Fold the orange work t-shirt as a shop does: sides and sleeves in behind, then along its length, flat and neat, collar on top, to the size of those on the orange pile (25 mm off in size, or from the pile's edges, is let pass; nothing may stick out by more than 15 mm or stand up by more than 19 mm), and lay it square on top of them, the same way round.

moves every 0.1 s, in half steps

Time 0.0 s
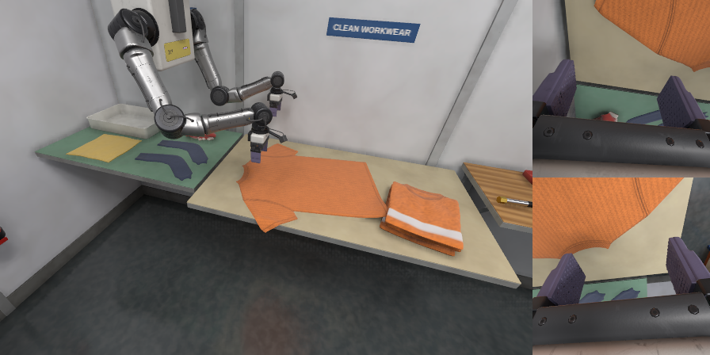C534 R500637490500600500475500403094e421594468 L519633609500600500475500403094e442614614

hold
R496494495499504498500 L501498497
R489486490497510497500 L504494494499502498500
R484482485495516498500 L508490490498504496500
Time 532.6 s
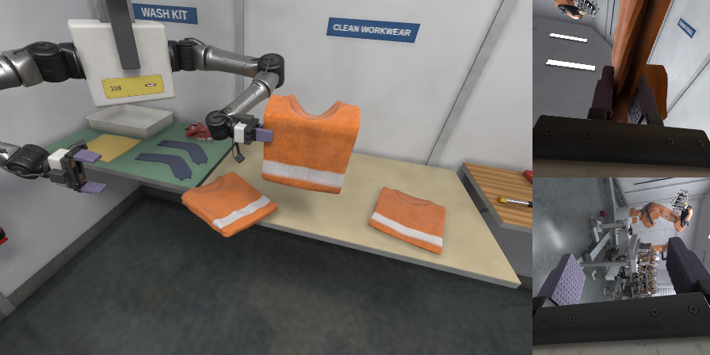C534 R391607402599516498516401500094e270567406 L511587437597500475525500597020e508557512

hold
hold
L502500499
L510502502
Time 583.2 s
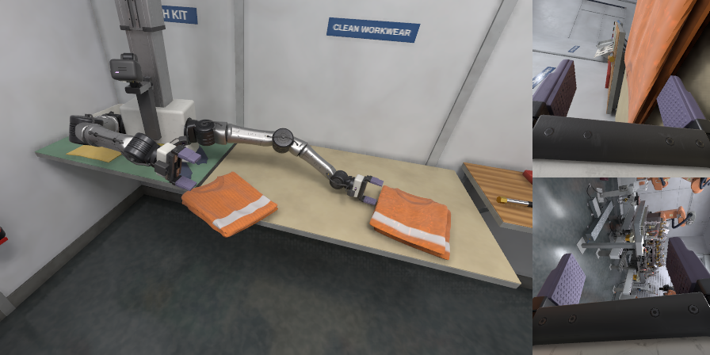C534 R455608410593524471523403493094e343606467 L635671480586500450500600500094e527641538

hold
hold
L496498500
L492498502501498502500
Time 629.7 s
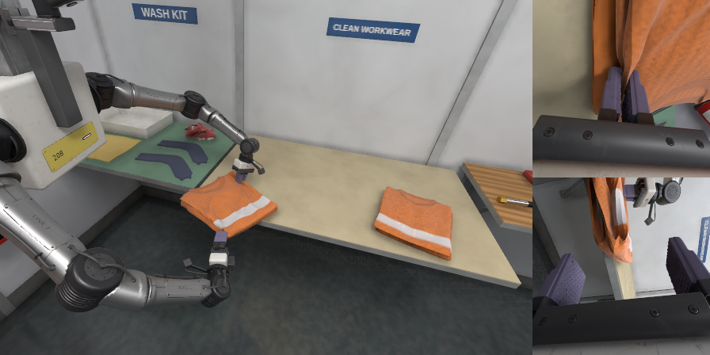C534 R471679408498500600500400500094e415627334 L477682504475594478430467437007e420604544

L501504502
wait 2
L500500500
L501494502
L502492504
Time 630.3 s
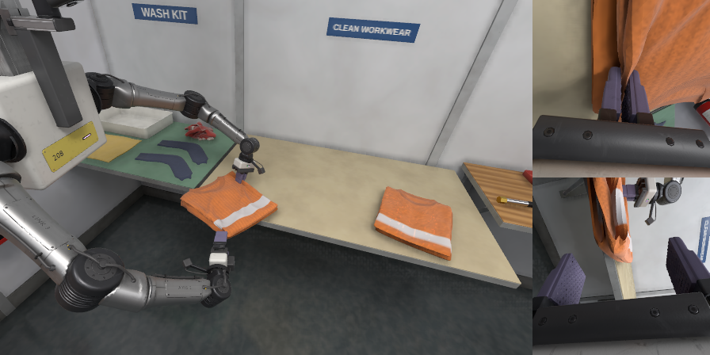C534 R471679408498500600500400500094e415627334 L477682504475594478430467437006e420604544

L505492506
L510494508
L511496510
L510498508
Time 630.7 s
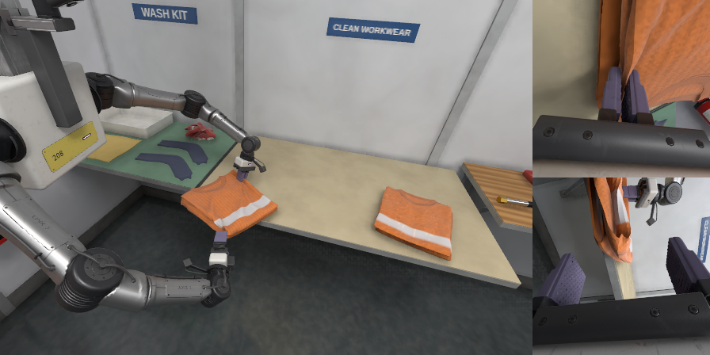C534 R471679407498500600500400500094e415627334 L479680506476594478430467437006e420604544

L510498508
L509500509
L508502507
hold
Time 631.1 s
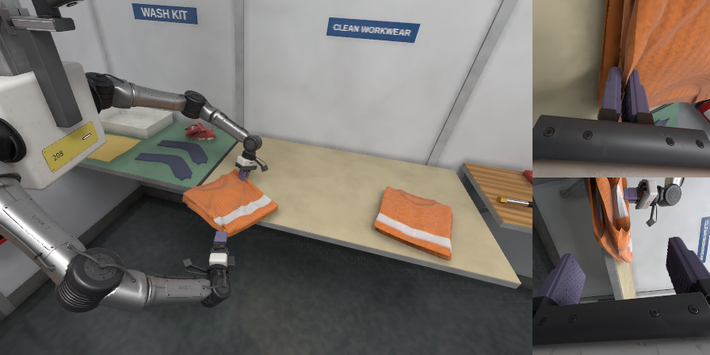C534 R471679408498500600500400500094e415627334 L481680508476594478430467437006e421604543

hold
hold
hold
L503496503
L504492505
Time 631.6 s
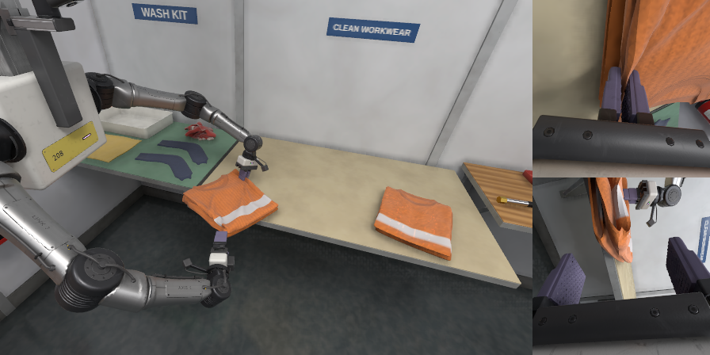C534 R471679407498500600500400500094e415627334 L481680508476594478430467437006e421604543

L508492507
L509494509
L510496507
L508498507
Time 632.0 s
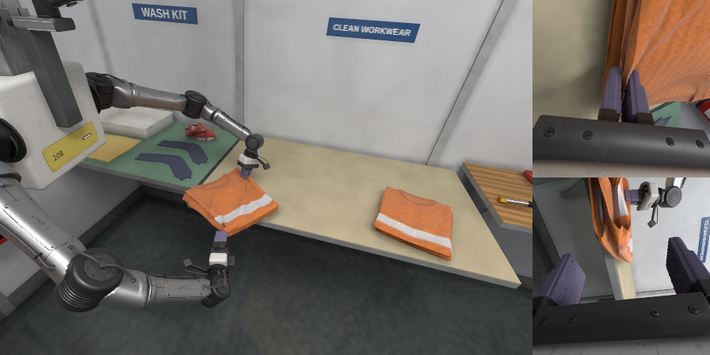C534 R471679408498500600500400500094e415627334 L482679509476594478430467437006e422604542

L504500505
hold
hold
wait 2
L503502503500500500540
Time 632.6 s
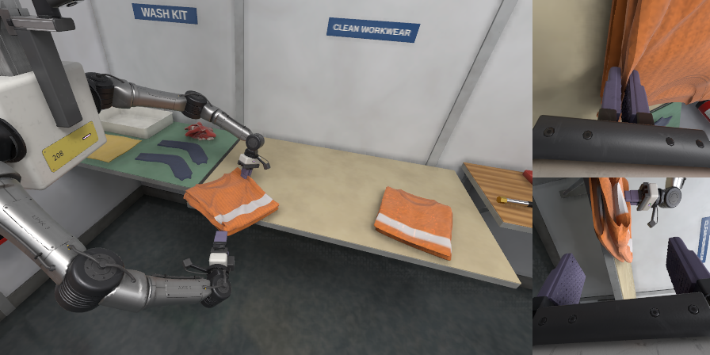C534 R471679408498500600500400500094e415627334 L483679510476595478429467437006e422604542

L505504506500500500540
L510502508500500500540
L514496511500500500540
L514490511500500500540
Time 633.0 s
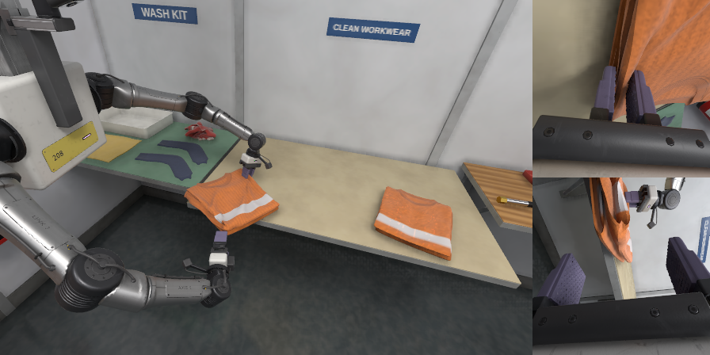C534 R471679408498500600500400500094e415627334 L485679512475594478430467437021e423604540

L509484511502500499539
L501478511503500497500e496478515
L492472510506500493500
L486462513509500491500
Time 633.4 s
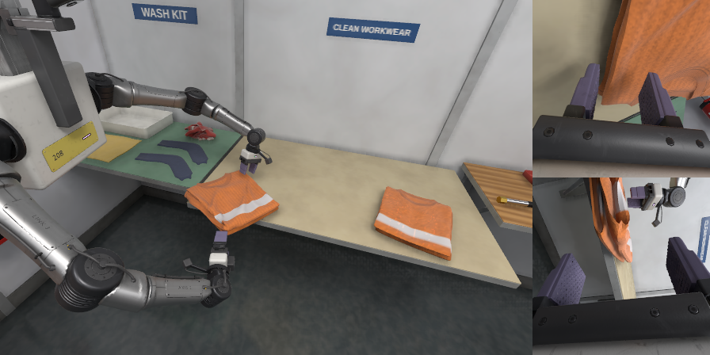C534 R471679408498500600500400500094e415627334 L485673514479596481428472436052e422600543

L483456516510500489500
L484452518510498489500
L483454516508498490500
L486460513507500492500
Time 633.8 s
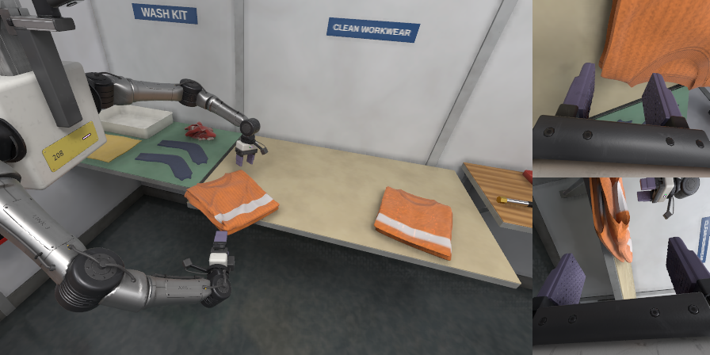C534 R471679408498500600500400500094e415627334 L482664517487598488427482434055e416593552

L490470511506500493500
L494482507505500496500
hold
hold
hold
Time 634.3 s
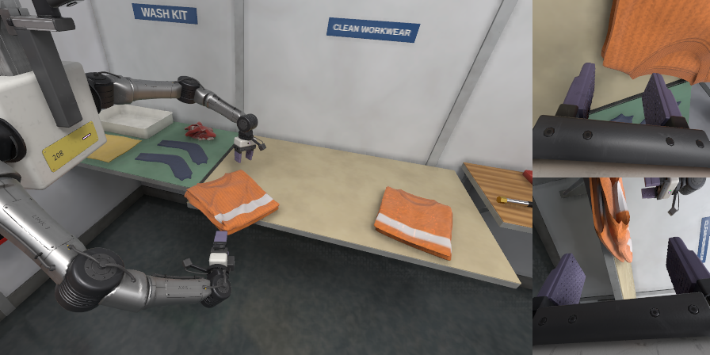C534 R471679408498500600500400500094e415627334 L480660519490599491427487433055e413591555

hold
L486502504497500497539
L471504509495502494500
L459504512493502490500
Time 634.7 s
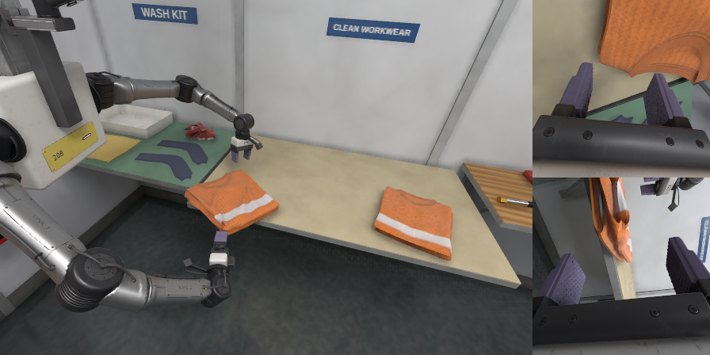C534 R471679408498500600500400500094e415627334 L476661520493599489426488434064e410591558

L456504514492502488500
L452506515491502489500
L448506515490502487500
L441506516489502485500
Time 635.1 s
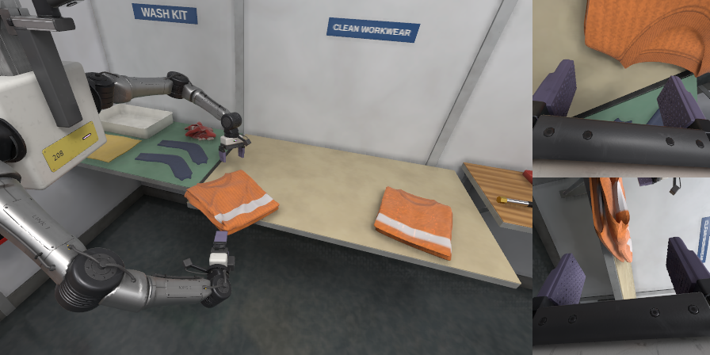C534 R471679407498500600500400500094e415627334 L467662523501599483424490436094e398589566

L436508518489502485500
L434508519489502485500
L436508518489502485500
L440516512486502484500
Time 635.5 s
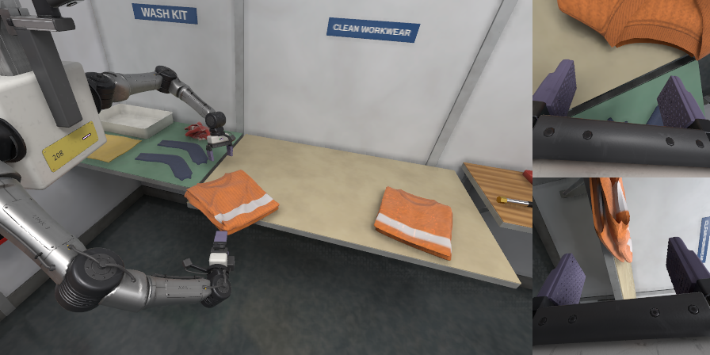C534 R471679408498500600500400500094e415627334 L451664527514596474422495438094e381586574

L444526502486500484500
L447532496489498485500
L452532491489498485500
L456530491488500488500
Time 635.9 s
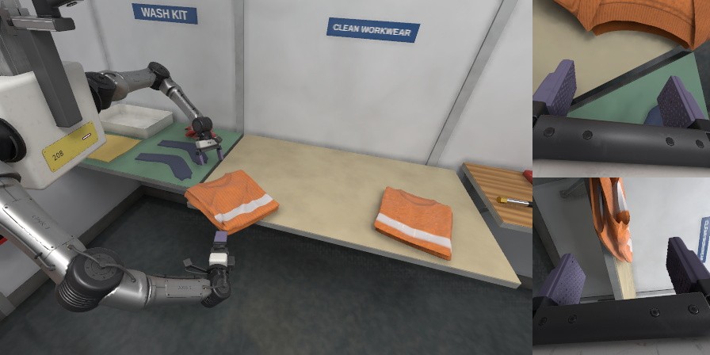C534 R471679407498500600500400500094e415627334 L440671526525591466422498438094e371583577

L461528492491500489500
L466526493493498490500
L473520495494498492500
L485510496
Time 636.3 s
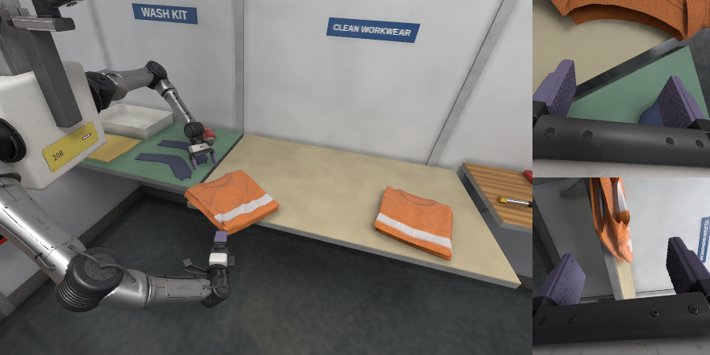C534 R471679408498500600500400500094e415627334 L433675525531587461422500437094e367582578

L496504500
hold
hold
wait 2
L502500499
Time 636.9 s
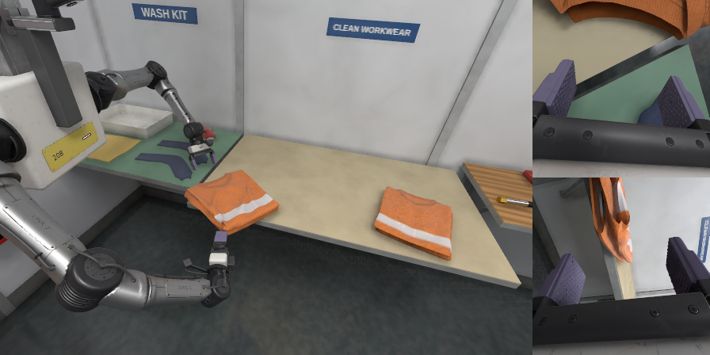C534 R471679408498500600500400500094e415627334 L433676525531587461422500437094e367582578

hold
hold
hold
L506498493502500504486
L511498486507500506500
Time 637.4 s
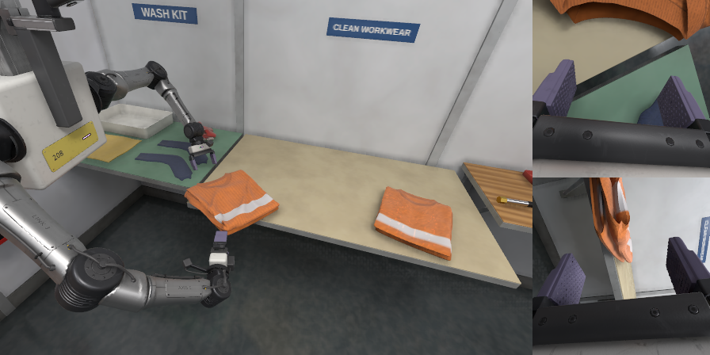C534 R471679408498500600500400500094e415627334 L433676524530587462422499437094e368583577

L518496481510500507500
L519494478511500510500
L520494476514500511500
L521494475516500510500
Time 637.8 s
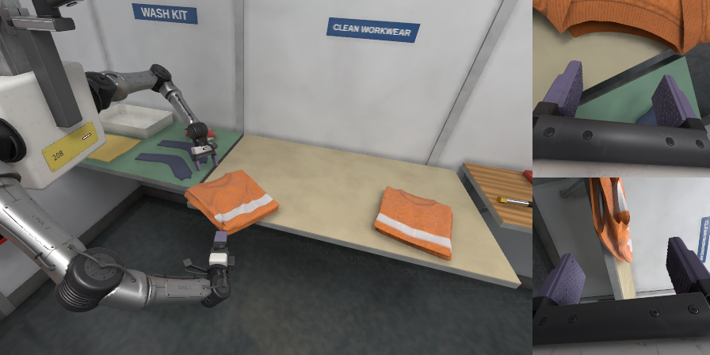C534 R471679408498500600500400500094e415627334 L438674520524592470422500437080e374586576

L522494472517500512500e548516485
L524492471515500513500e552512483
L526490470517500512500
L525494469517500514500
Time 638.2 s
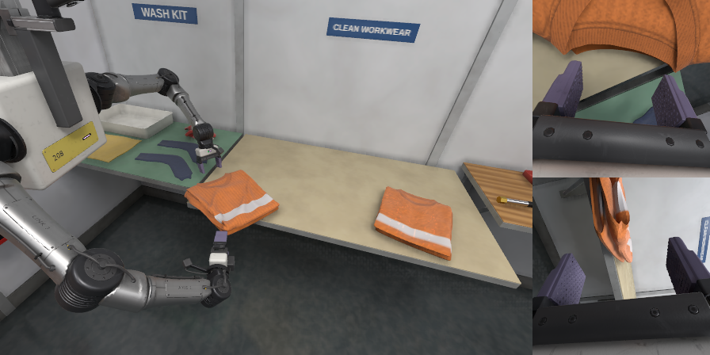C534 R471679408498500600500400500094e415627334 L443673513515597481422500437080e384589573

L528498465517500514500
L530504464517500512500
L529506462515500513500
L527510463514500511500
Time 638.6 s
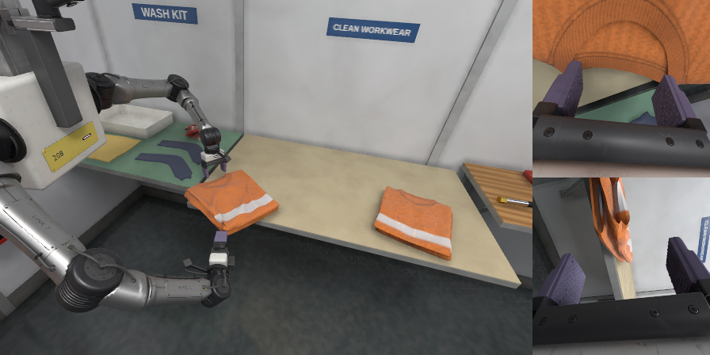C534 R471679408498500600500400500094e415627334 L449673506505600493422500437080e398594565

L522516470510500508500
L517522479508500507500
L510528489
L506528493
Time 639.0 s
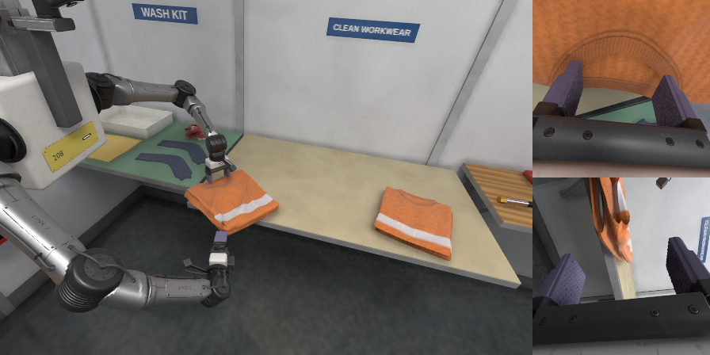C534 R471679408498500600500400500094e415627334 L453678501500600499422499437080e406598559

L501518497
hold
hold
hold
L500502500
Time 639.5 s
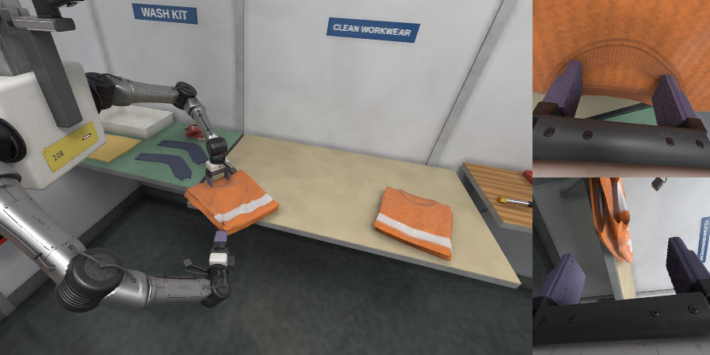C534 R471679408498500600500400500094e415627334 L453680500500600499422499437080e407599558

L501506502502500499500
L501508502
L500510500
L500510500
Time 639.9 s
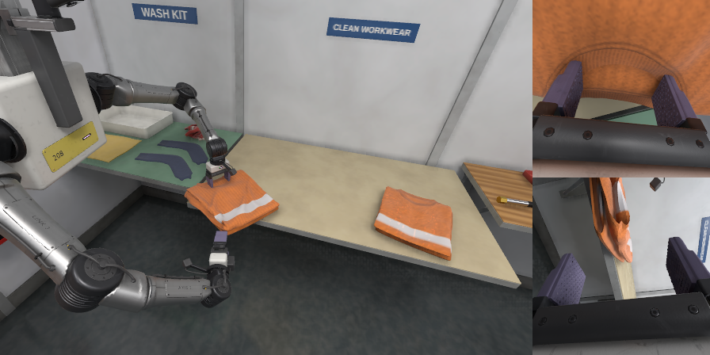C534 R471679408498500600500400500094e415627334 L453682501500600500422500437080e407600558

L500508500
L500506500
L498508501
L498508501
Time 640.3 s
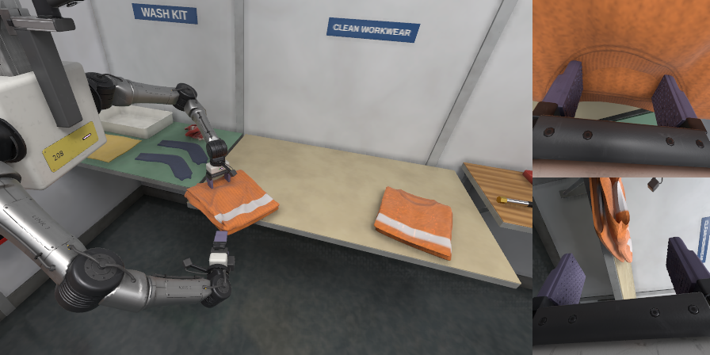C534 R471679408498500600500400500094e415627334 L453683501500600500422500437080e407601557

L498510501
L498500501
hold
hold
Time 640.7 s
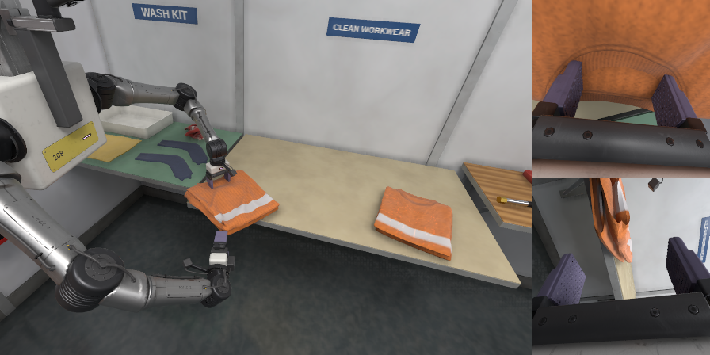C534 R471679408498500600500400500094e415627334 L453683501500600500422500437080e407601558

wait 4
L500504500
hold
L498504501
hold
hold
L498504501500500500490
L500506500500500500490
L501504502500500500490
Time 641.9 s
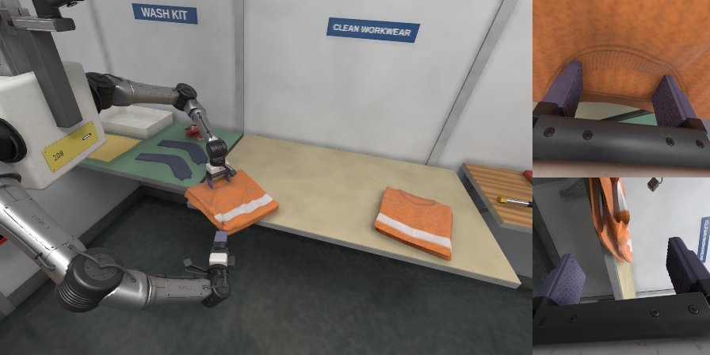C534 R471679408498500600500400500094e415627334 L454683501501600500422501437078e407601558

L502504504500500500490
L501504502501500502490
L501504502501500502490
L501506502500500500490
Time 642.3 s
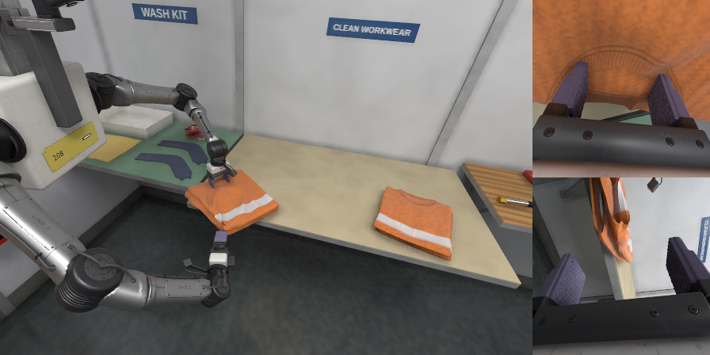C534 R471679408498500600500400500094e415627334 L454683501500600500422500437064e407601557

hold
hold
hold
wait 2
Re487516500
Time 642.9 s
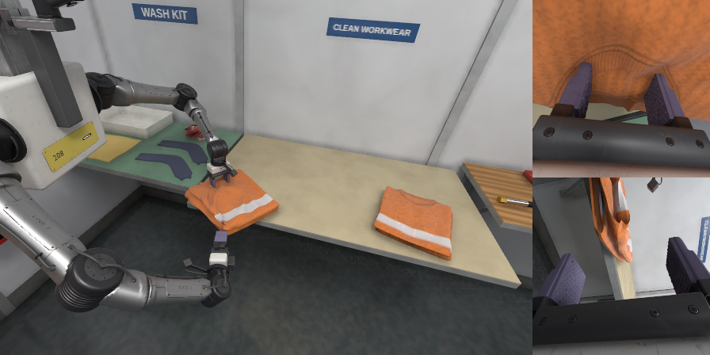C534 R471679408498500600500400500094e415627334 L454683501501600500422500437061e407601558

Re478528499
Re476530500
Re477530502
Re476530505
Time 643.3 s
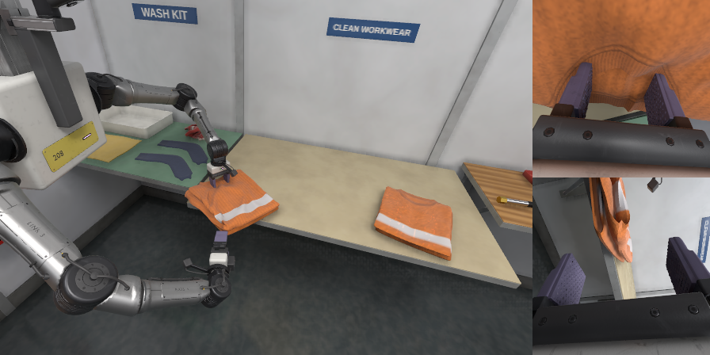C534 R472679408498501600500400501094e410634334 L454683501501600500422500437061e407601558

Re477528508
Re478526510
Re480528514
Re479528516
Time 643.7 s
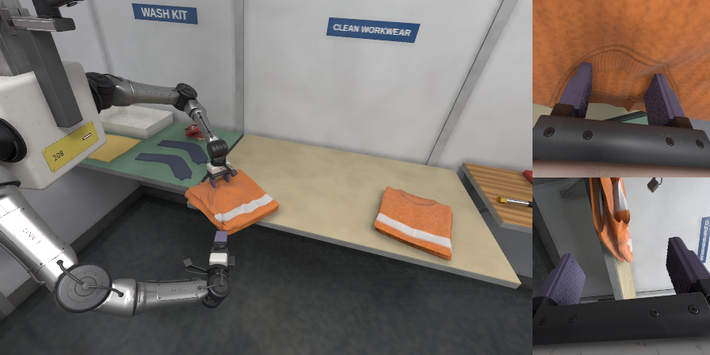C534 R471679408498501600500400501094e405640336 L454683501501600500422500437061e407601558

Re480526518
Re481526520
Re481526522
R498498501498500501460e482522517 L497502499
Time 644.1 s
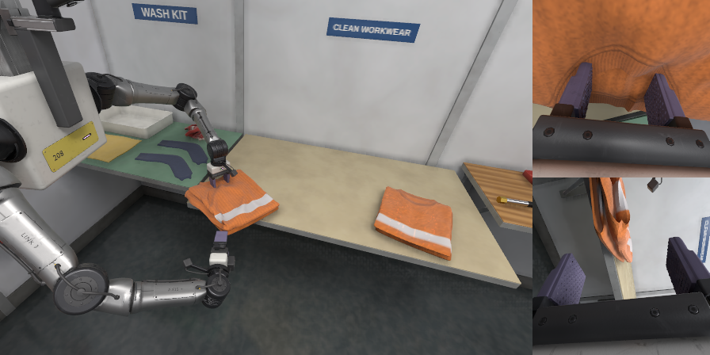C534 R471679408497500600500400500094e401645341 L454683501501600500422500437061e407601558

R496492500495502503460e481512498 L497492499
R494486501494504505460 L497480499
R494482501490506507500 L500470500
R492482502488506508466 L498466501
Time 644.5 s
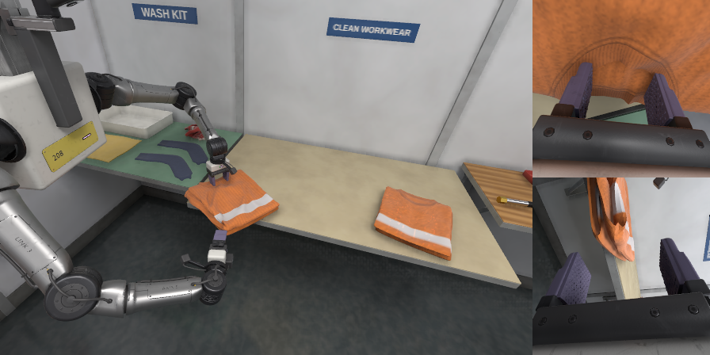C534 R471677408499505600503400505080e397647337 L454680501500600500422500437061e406599558

R492478502488506508500 L490470502497500497500
R490476502488506508500 L477476508494500496500
R488476503488508508500 L466482511490500493500
R488474503486508508500e487490466 L458488515490500492500
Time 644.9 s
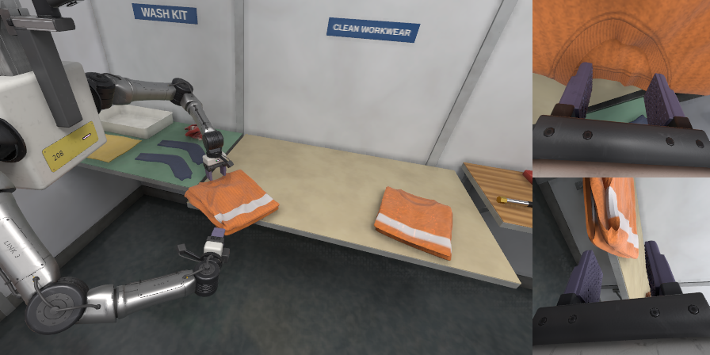C534 R469672408504514599509401514050e394645329 L451674502503600497422500437061e401596563

R488474503484508509500 L455488516489500490500
R488472503484508509500 L455488516487500491500
R486470504483508510500 L454490515484500490500
R484474509483508510500 L452494511484500490500
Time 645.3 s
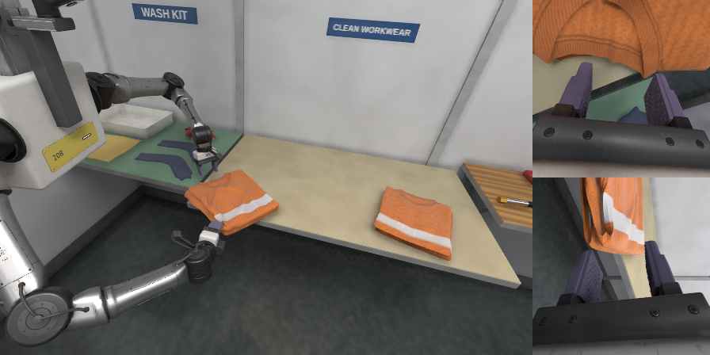C534 R466666409509527596517405525050e393640321 L441672505510599487422500437061e388592571

R485482525481508511500 L451502507486500489500
R482490541481508511500 L452506505486500489500
R480492549481510511500 L452506505485500487500
R479492549482510513500 L452508505485500487500
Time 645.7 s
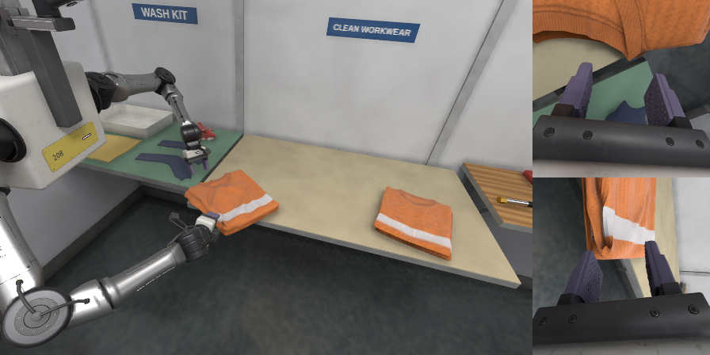C534 R462662417513543589528412538050e398633318 L429672507521595475422501437061e376588575

R478490548480510514500 L453508504484500490500
R478492548479510512500 L457506502485500491500
R480492549479510512500 L461506500487500491500
R479492549478512514500 L461506502490500492500
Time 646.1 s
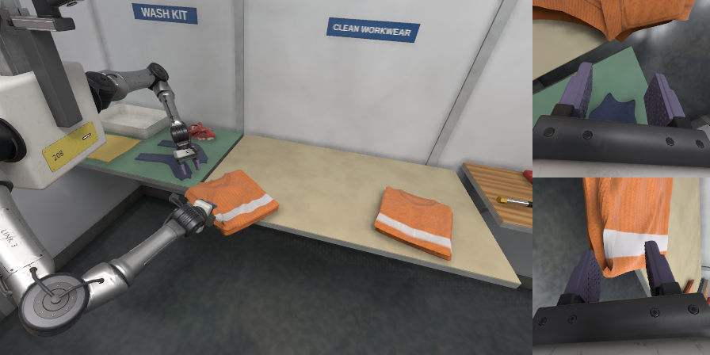C534 R457660427515557581539422549050e407627321 L419674507528590466422500437061e368584577

R477490550478512514500 L466504502490500492500
R477490550480510514500 L469504503490500493500
R479492549479510512500 L473504504492500493500
R479492549479510512500 L478504501493500494500
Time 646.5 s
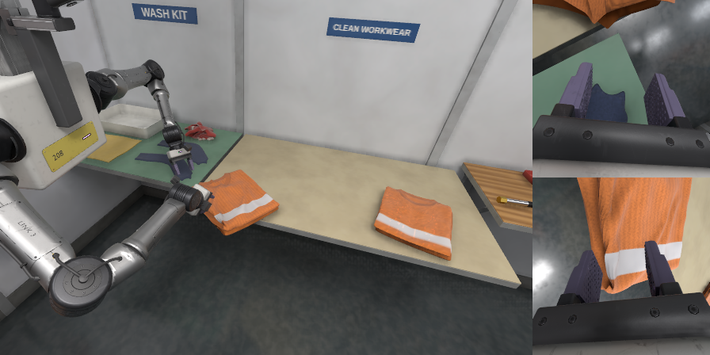C534 R452658438514571569550435557050e414626331 L412674508533585459422500437061e363581578

R478492548479510512500
R478494548480510514500
R476502548482510513500
R472512548481510511500
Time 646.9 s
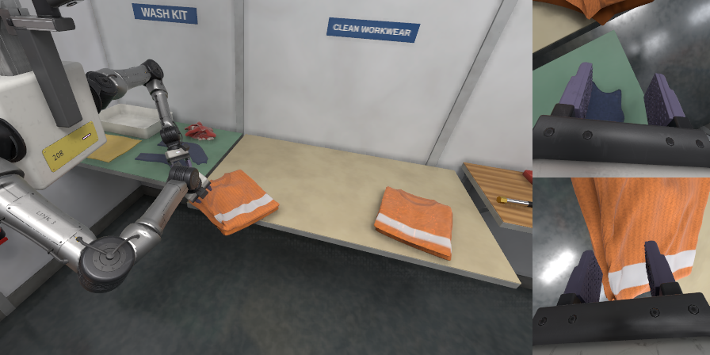C534 R447657449512582556560449561050e420626344 L411675508534584458422500437061e363581578

R470518549481510511500
R472518548483508510500
R474518545483508510500
R475516542483508510500
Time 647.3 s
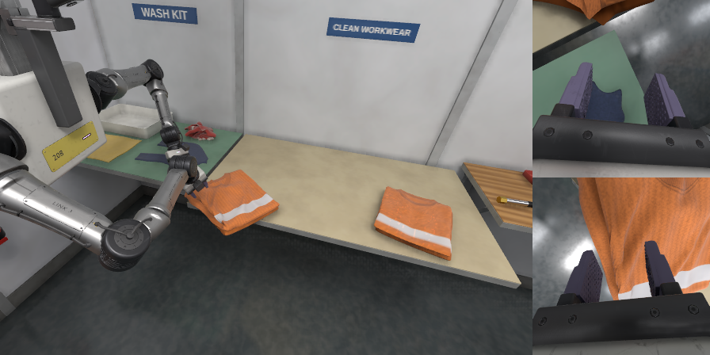C534 R440661459509590543568463563050e422627359 L411675508534584458422500437061e363581578

R474514540484508509500
R475514538486508508500
R477514537486506508500
R478514534486506508500
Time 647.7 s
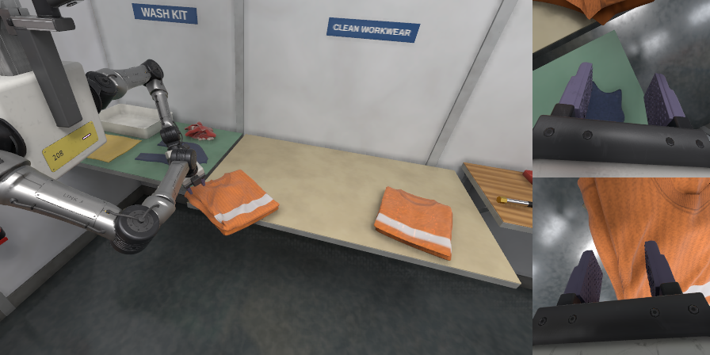C534 R435665468505594533574475562050e423627372 L411675508534584458422500437061e363581578

R481512531488506508500
R482510528490506507500
R484510527489506505500
R488508521491504504500
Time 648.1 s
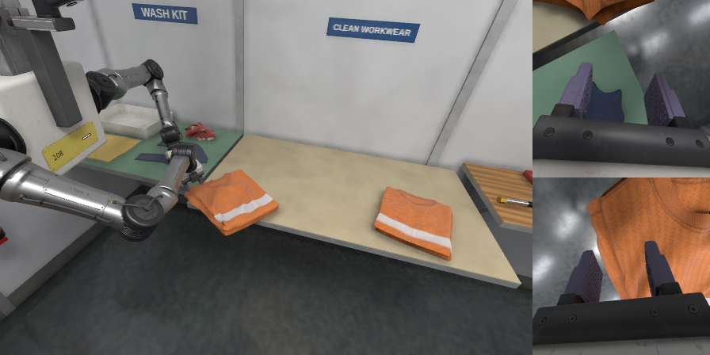C534 R431667474501597524578484561050e422627382 L411675508534584458422500437061e363581578

R494504511
R499500503 L500500500
hold
hold
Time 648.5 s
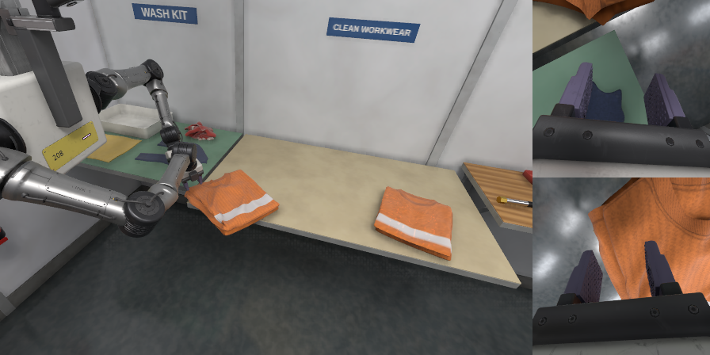C534 R430668476500598522578486561050e421627384 L411675508534584458422500437061e363581578

R497504503496500502490
R496508506490500502500
R496510511485498505500
R494512511483498506500
